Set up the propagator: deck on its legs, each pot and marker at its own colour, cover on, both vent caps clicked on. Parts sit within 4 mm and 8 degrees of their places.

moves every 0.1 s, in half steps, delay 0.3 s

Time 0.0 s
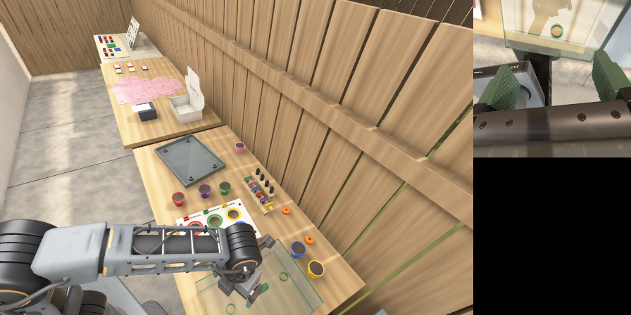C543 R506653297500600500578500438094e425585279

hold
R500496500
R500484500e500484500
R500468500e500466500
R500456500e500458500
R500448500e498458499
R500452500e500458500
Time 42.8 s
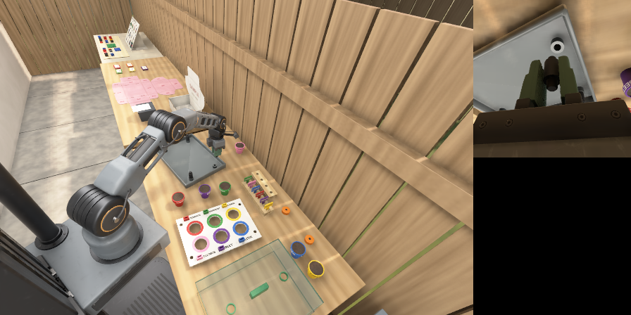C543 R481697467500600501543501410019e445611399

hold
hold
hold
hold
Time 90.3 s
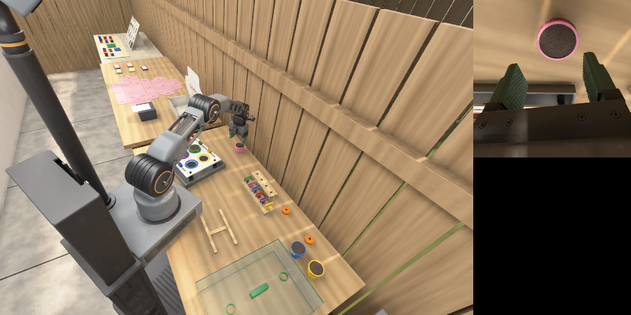C543 R514699502499600500578501438072e475614436

hold
hold
hold
hold
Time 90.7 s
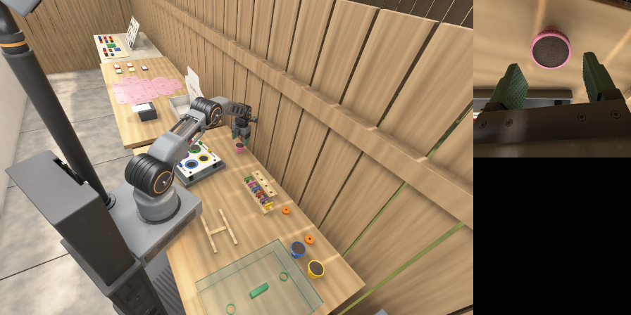C543 R515700502500600501578500438072e475615436

R501498503
hold
R500500500
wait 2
R500512500
R500526500
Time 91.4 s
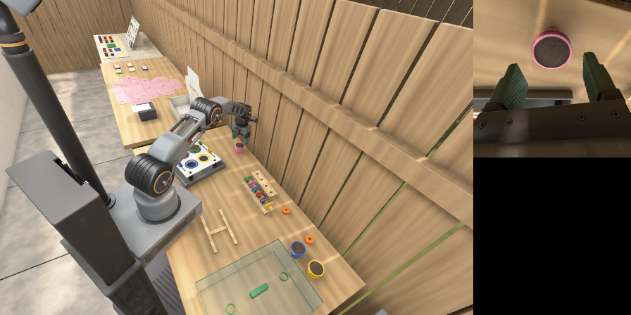C543 R515700502500600501578500438072e475615436

R502534501
R501536503
R501534503
R500530500
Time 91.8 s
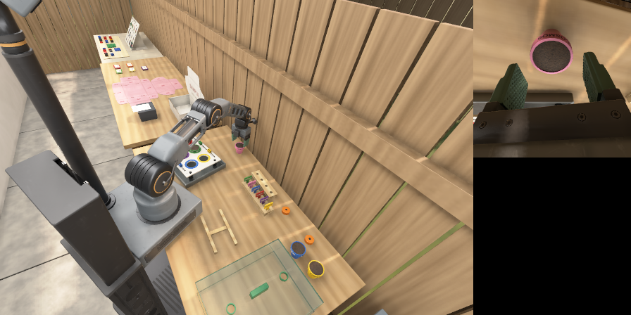C543 R515705503500600500578500438072e476618436

R500516500
hold
hold
R500500500500502500479
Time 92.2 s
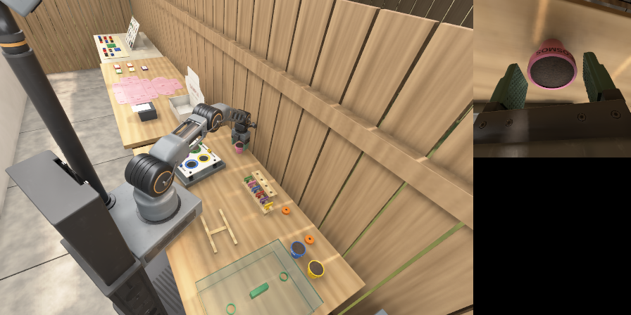C543 R515711503500600500578500438072e476623437

hold
hold
hold
hold
hold
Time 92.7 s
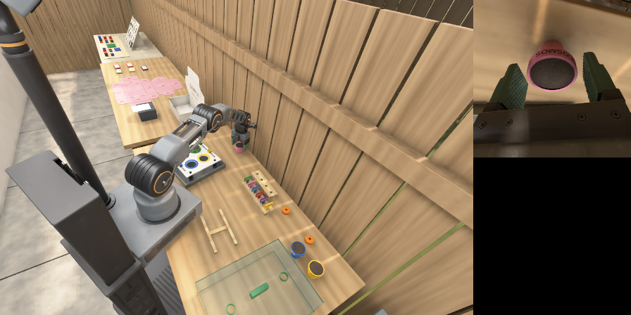C543 R515711503500600501578500437064e476623437

R500494500
R500472500
R494448499
R465432495
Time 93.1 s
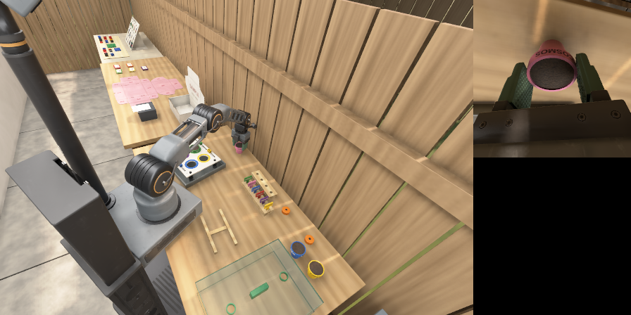C543 R515710503500600501578500437056e476623437

R434430493500504500500
R406438490499506502500
R388454488499506502500
R379468488498506499500
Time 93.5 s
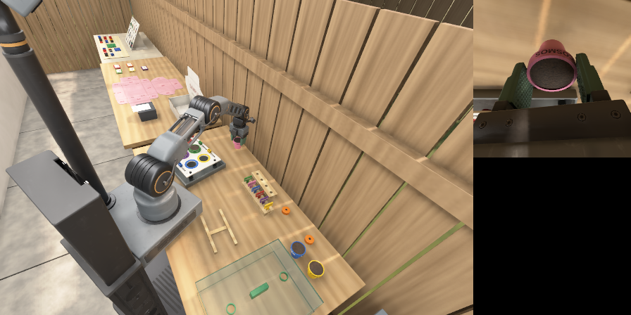C543 R508697502500600501577500436056e472608435

R374474487498508499500
R374480487499508502500
R376482486499508502500
R374486485499508502500
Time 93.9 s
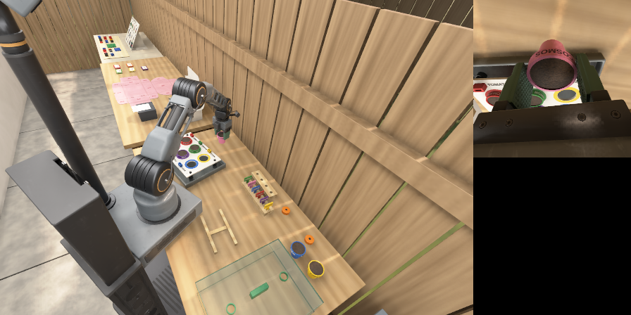C543 R482689499501600500574500432056e458592432

R373488486500508500500
R374492487500508500500
R374498487501506503500
R379512488501506503500
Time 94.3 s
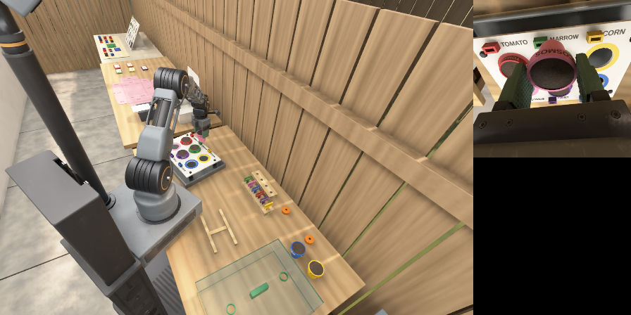C543 R454686495501600500569500428056e445584429

R390526489499506502500
R424538494500504500500
R461544495500502500500
R488528497
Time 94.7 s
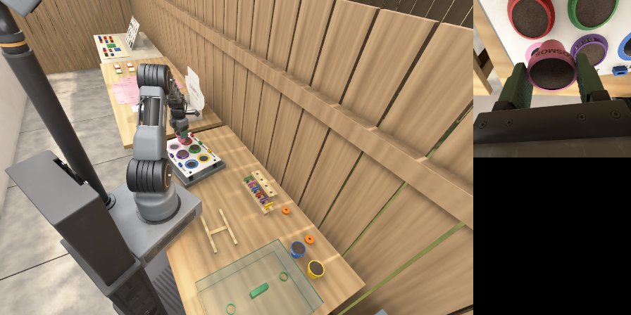C543 R428688492500600500566500424056e433583428

hold
R500500500
hold
hold
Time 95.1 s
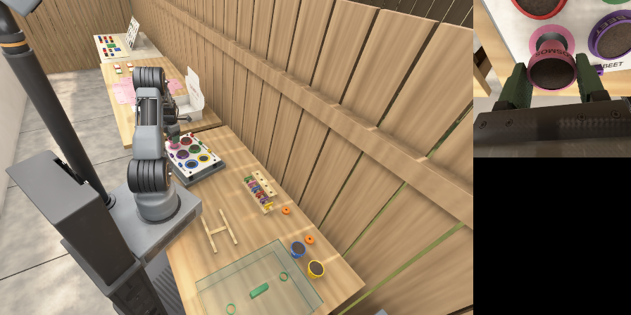C543 R423694491500600500565500424056e430585430

hold
R502514501
R502528501
R500536500
R500536500
R500534500
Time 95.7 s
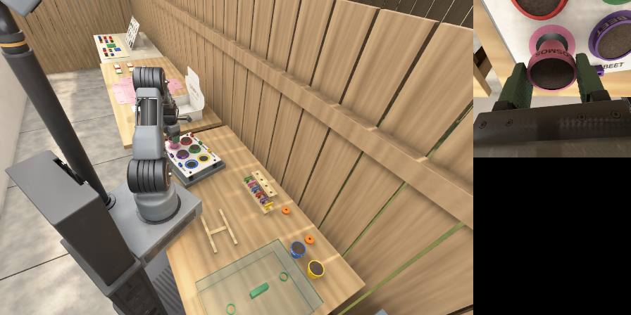C543 R423696491500600500565500424056e430587432

R500530500
R500518500
hold
hold
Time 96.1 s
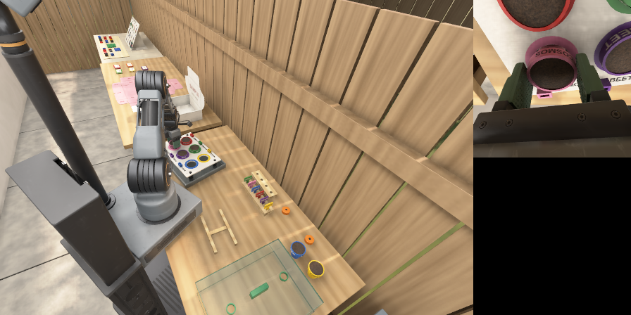C543 R423704491500600500565500424056e429592435

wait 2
R501500498500500500516
hold
R500500500
hold
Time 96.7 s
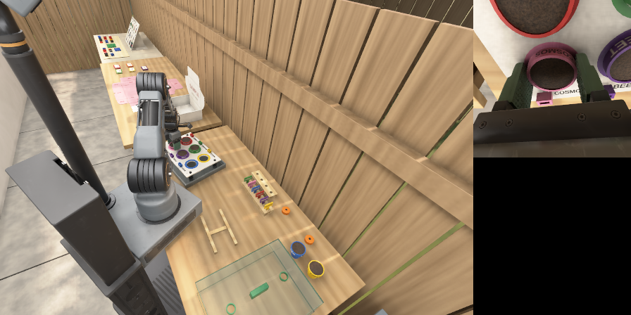C543 R423706491500600500565500424056e429592435

hold
hold
R502486497
R507462492500502500500
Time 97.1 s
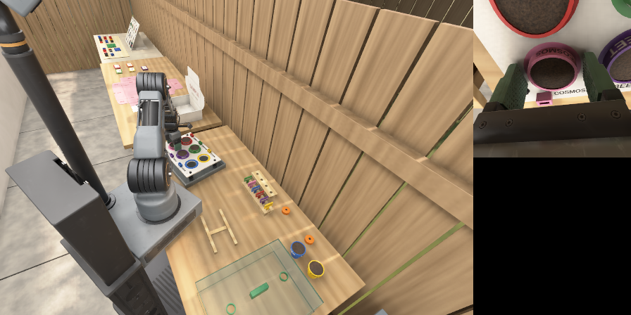C543 R423706491500600500565500424072e429592435

R526446476500506500500
R554448449500512500500
R575460426500516500500
R585476413500520500500
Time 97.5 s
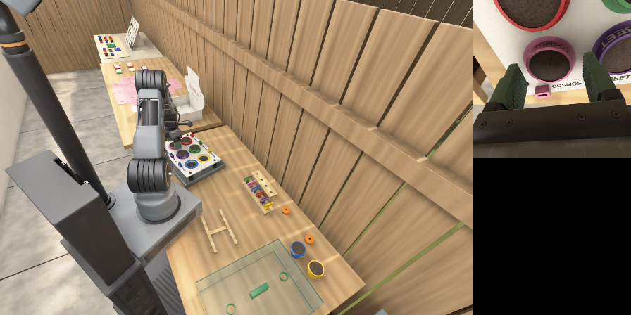C543 R425699489500600500563500423072e431587431

R590490409500520500500
R593498407498520499500
R593502407498520499500
R592504409498522499500
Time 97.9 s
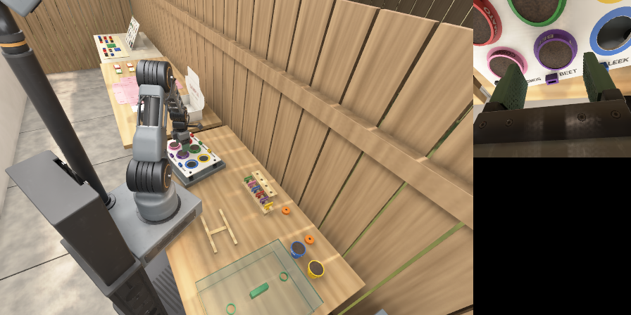C543 R444693472500600501552501415072e440575420

R593506407500522500500
R593506407500520500500
R592506409498520499500
R592508409498520499500
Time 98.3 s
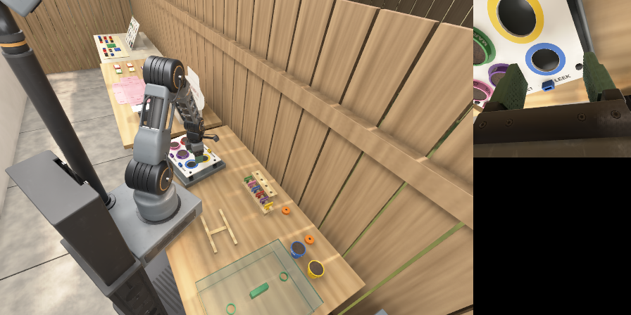C543 R464694452500600501538501407072e451570411

R593506407498520499500
R595506408498522499500
R594506407498522499500
R593506407498520499500
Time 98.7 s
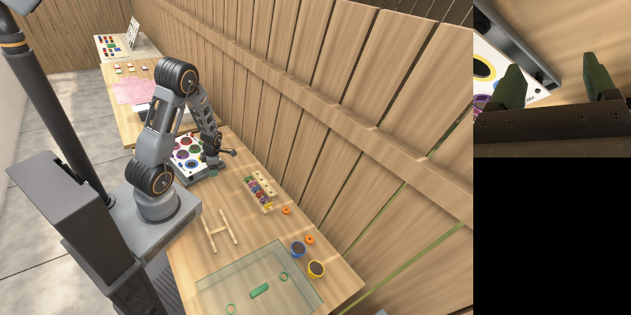C543 R485695432499600501523501403072e462569402

R595506408499520497500
R595508408499520497500
R595508408498520499500
R595506408498520499500
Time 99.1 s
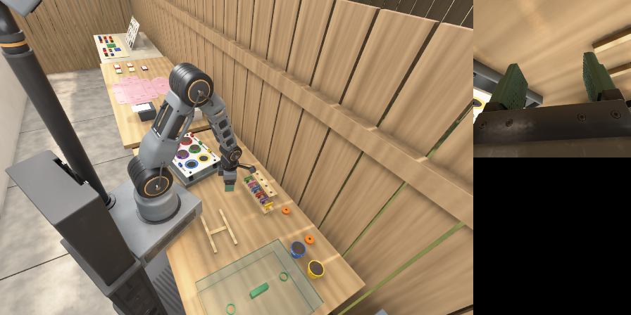C543 R506696412500600501508501400072e473570392

R593506407498520499500
R593506407498520499500
R596506406498522499500
R596506406498522499500
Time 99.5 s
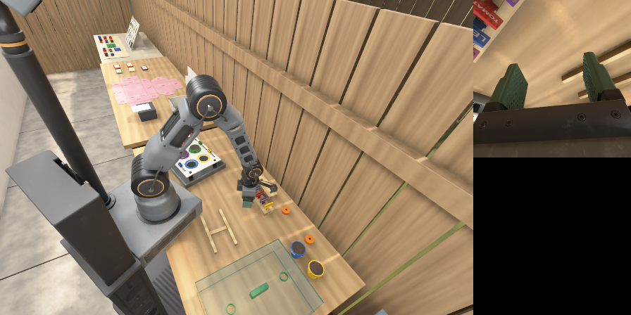C543 R526697392500600501492501400072e484575382

R595508408498520499500
R593508407498520499500
R593506407500520500500
R592506409500520500500
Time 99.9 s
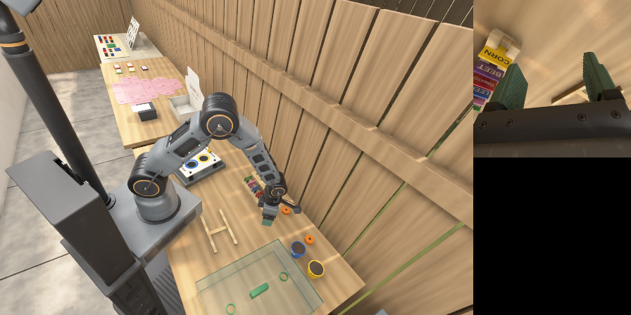C543 R547698373500600500477500403072e494582372

R581506420498518499500
R562506439498514499500
R538504464499508497500
R516502484
